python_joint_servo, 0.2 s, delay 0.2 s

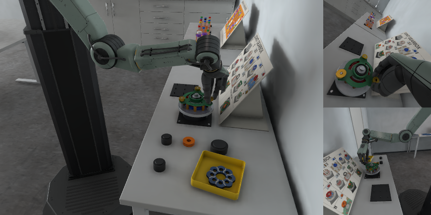R joints -56 29 74 36 -94 -73, 299 549 119, 1 0 -100, -70 71 0, 17, tips 20 39 148, 31 74 150, 8 75 149, -13 51 67. Torso joints 730. Base. Camera 1046 167 603, -81 20 -54, 25 97 -2
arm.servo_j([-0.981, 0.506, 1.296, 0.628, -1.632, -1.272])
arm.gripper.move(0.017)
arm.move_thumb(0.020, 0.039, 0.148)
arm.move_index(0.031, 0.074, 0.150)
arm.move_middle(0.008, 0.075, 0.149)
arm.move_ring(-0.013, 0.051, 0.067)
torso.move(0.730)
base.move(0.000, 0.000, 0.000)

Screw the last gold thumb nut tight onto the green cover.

arm.servo_j([-0.984, 0.477, 1.321, 0.611, -1.583, -1.208])
arm.gripper.move(0.002)
arm.move_thumb(0.022, 0.057, 0.143)
arm.move_index(0.030, 0.066, 0.147)
arm.move_middle(0.008, 0.067, 0.146)
arm.move_ring(-0.013, 0.051, 0.068)
